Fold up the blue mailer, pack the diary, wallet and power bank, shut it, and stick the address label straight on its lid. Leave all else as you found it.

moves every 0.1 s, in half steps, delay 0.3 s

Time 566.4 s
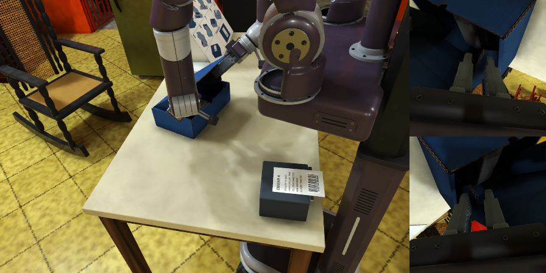C541 R496632479421558481482449416024e549530484 L471632437486558580430551451020e488530388

R500496496502496499514 L500500500502502499490
R502494493503494497500
R502494493 L503498501501502497491
R506494498 L503498501501502497492
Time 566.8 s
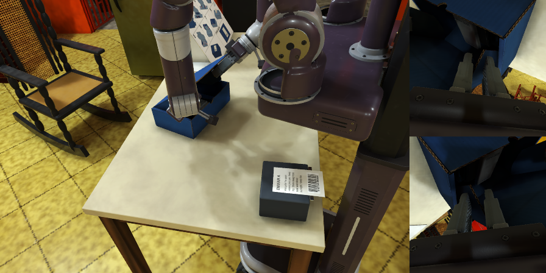C541 R496631479421559481482449416039e549529484 L471632437486558580430551451018e488530388

R527478505 L503500501502502499492
R550460513500498500500 L503500501503502501492
R556456524505488496500
R550462530509478490500
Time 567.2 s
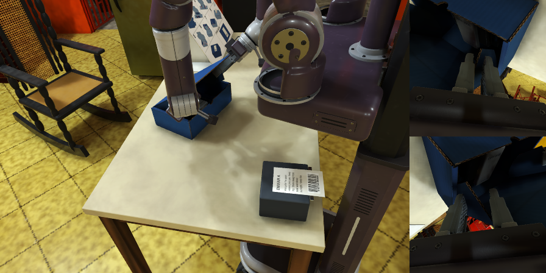C541 R498629479422560480483450415038e551527484 L471632437487558580430552451016e488530388

R544462537515466484500
R537460537522456479504
R516454532525452476500
R497448527524450474511
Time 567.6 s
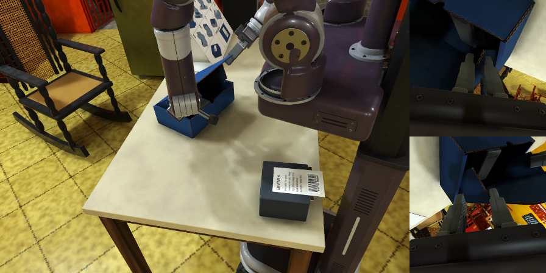C541 R509620484430566473494457410038e560515487 L471633437487558580430552451015e488530388

R477448519524450474500
R462450512525450476509
R455452506525450476500
R451456501522452479508
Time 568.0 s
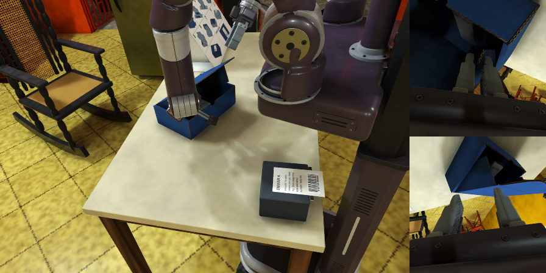C541 R509610490455583466521472406051e557502486 L471633437487558580430552451015e488530388

R445474478517458489500
R438492455511464500509
R437502440505466507500
R436502438503468507508
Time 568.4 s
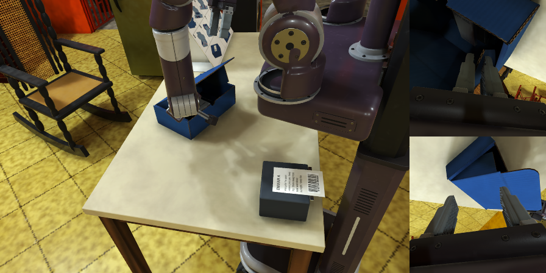C541 R498602490480593469549482415068e548497481 L471633437487558580430552451015e488530388

R435502439505468507500
R435504439505468507509
R435504439504468509500
R442506443504470509500
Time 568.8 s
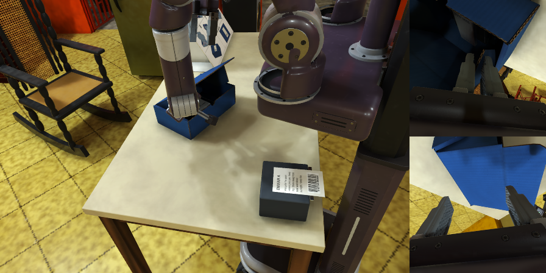C541 R484602477485594469569488429085e539501475 L471633437487558580430552451015e488530388

R481518454502482506500
R520532467499494503500 L502498499500500500523
R535536479 L506494500498502501500
R530532484 L509492501497504503500
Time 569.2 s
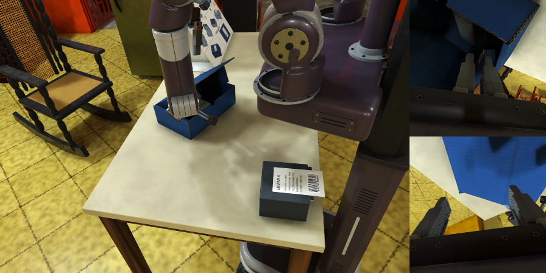C541 R473605466487594469583493444094e531506470 L471633437487558580430552451015e488530388

R518518491
L506494498500502500500
L507478474
R503500501 L508462448498502501500
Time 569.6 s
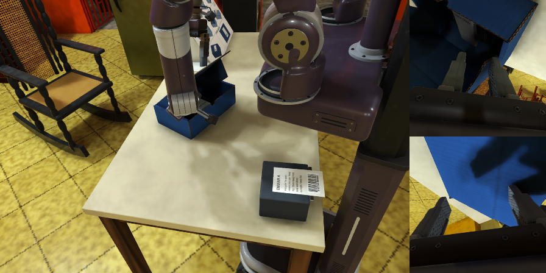C541 R478611462487594468583493444094e532507469 L472632437488559579428550452038e489529388

L497470441493510503500
R504502499 L480488448487522505500
R511516494 L468498454479536508500
R519530489 L459498460470544511496
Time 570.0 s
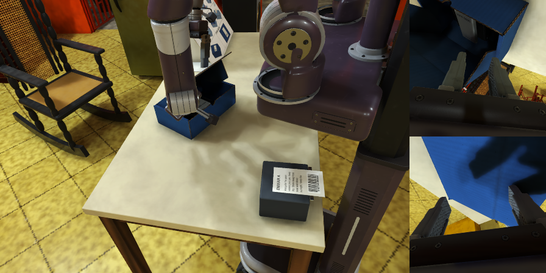C541 R478611462487594468583493444094e532507469 L472626429490561579426548453038e490523381

R523540487 L453498471467548514500
R525544486 L448496481467550514493
R524544489 L445496497466550513500
R520540490 L443496508466548513493
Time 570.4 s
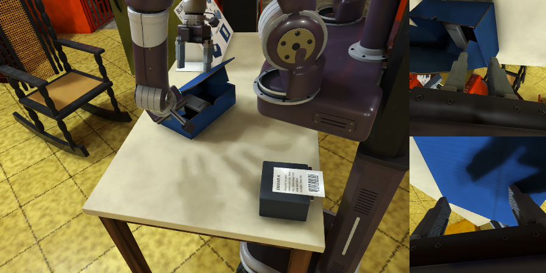C541 R481617460487594468583493444094e531509468 L463626420507574566411535470034e484518380

R513524495 L444496517467548514500
R504504500 L444494523471548515494
R494474507 L442496539487538511500
R485452512 L440500557505528507495
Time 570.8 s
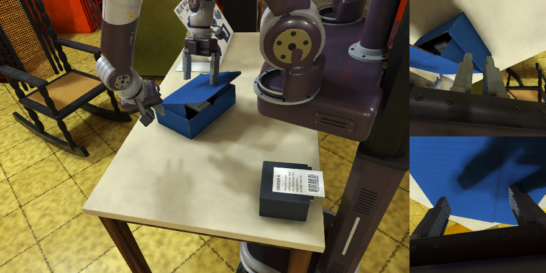C541 R484625458487594468583493444094e529513468 L451626421519589541402522498020e478516388

R477438517 L440504567515526505500
R469432520 L446506572517526504500
R474444516499500496500 L465508579517524504500
R488458509495500493500e495496504 L489510585517524504492e479536540
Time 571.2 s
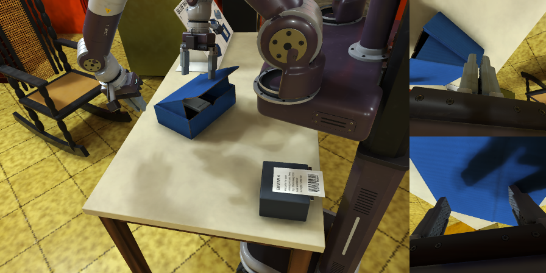C541 R481617460487594468583493444094e531509468 L438626431524591535404516523008e471524396

R509460496492500490500 L517514585517524506500e490524542
R528456483491500486500 L539516582517524506500
R543464473490498485500 L551518579517522504500
R552476468490498485500 L552518577516520503500
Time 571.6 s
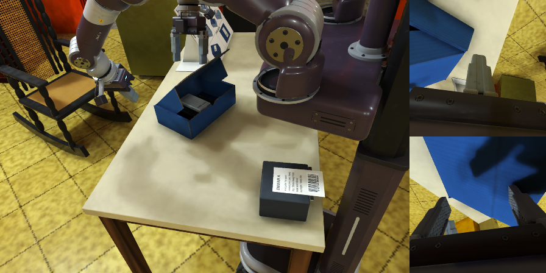C541 R478607462491593465582487445094e533505469 L434629449528587539410510542000e467533405

R545486472491500488500 L551526573511512502500
R533494479492500490500 L549538569
R519496489 L547552562
R507498495 L542556549
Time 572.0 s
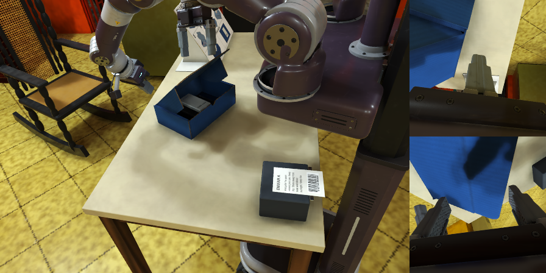C541 R487601456500591459581476446094e536501468 L445634465532584543417504555000e470538414

L539540519
L535516491
L529502481
L522500485
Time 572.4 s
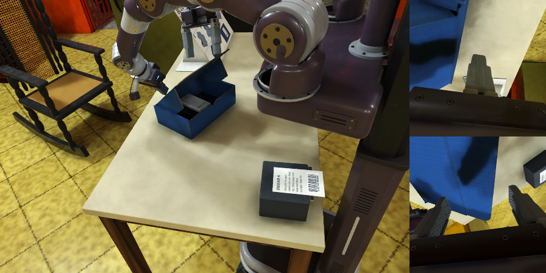C541 R489601455503590457580472447094e536501467 L453644475532584543417504556000e474546421

L512500493
hold
hold
hold
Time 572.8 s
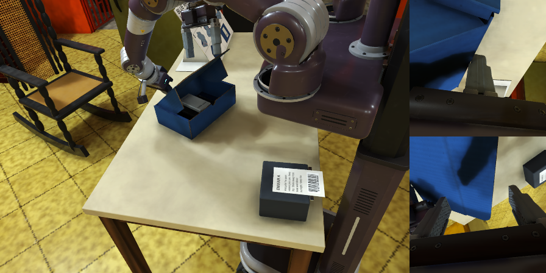C541 R490601454503590457580472447094e536501467 L457644472532584544417503555000e475543420

hold
hold
R504498499
hold
R504498499
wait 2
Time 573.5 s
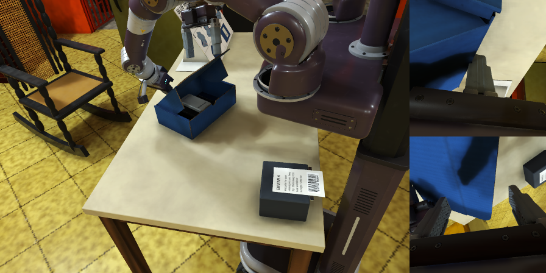C541 R490601454503590457580472447094e536501467 L458645472532584544417503555000e475543420

R497512499498508494500 L508502504500508500500
R493526498495514491500 L514502508499514498500
R492532495492518490500 L518502513499516498500
R495530493492516490500 L516502513500516500500
R494524500495510493500 L512502508500510500500
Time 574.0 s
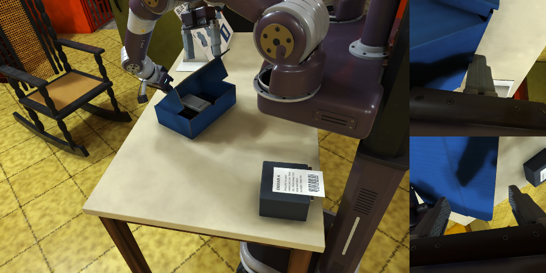C541 R489604454504589455576469444094e534503468 L458644473534584542420503559000e475544421

R491518505
R495518504
R501522502503500501500
R506536498512498504500
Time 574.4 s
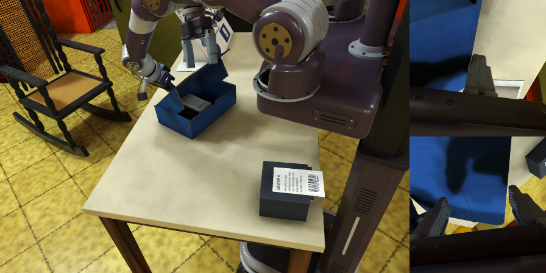C541 R487609454505587451570462439094e530508470 L460645475538584539424504565000e476546423

R511548494526496505500
R509546495538494505500
R506536500546492504500
R501526504547494506500
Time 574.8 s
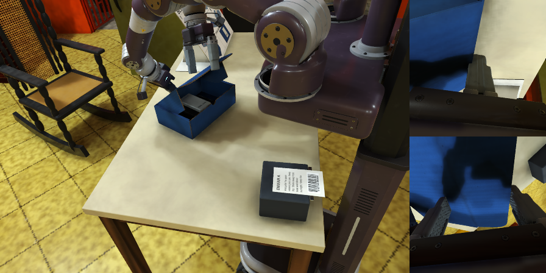C541 R489616452506590457571466439094e528510468 L460644475537584539424503565000e475546423

R498522505545496507500
R497520503547498506500
R499520503550500507500
R496516501547502510500
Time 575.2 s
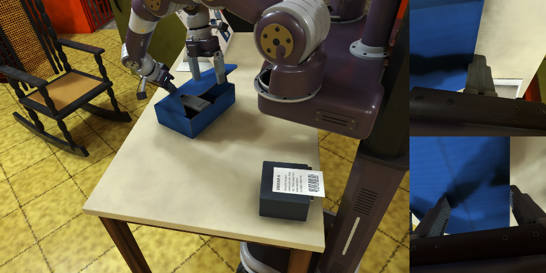C541 R492622452507599488575487435094e528509457 L459644475537584540424503565000e475546423

R496514501540502515500
R495514504532500522500
R493512505524500525500
R491510505520500525500
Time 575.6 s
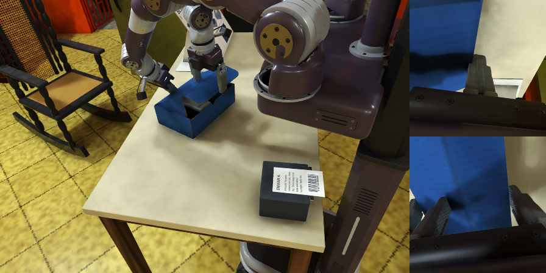C541 R492626452502598520575512435094e528511446 L460644475537584540424503565000e475546423

R488510509517500522500
R485510512509500514500
R482510515
R479508518
